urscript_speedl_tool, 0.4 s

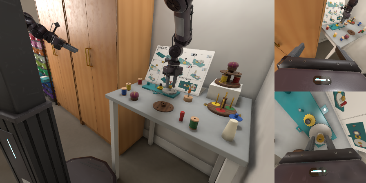R 220 291 772, -1 100 0, 93 1 36, 37. L -399 120 897, 84 49 22, 30 -8 -95, 110. Base. Camera 347, 2 40 92, 100 -5 0

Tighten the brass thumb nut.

speedl(in_tool([0.001, 0.000, 0.000, 0.00, 0.00, -0.02]), a=5) # right
rq_move(211) # right
speedl(in_tool([0.000, 0.000, 0.000, 0.00, 0.00, 0.00]), a=5) # left
rq_move(0) # left
set_base([0.000, 0.000, 0.000])
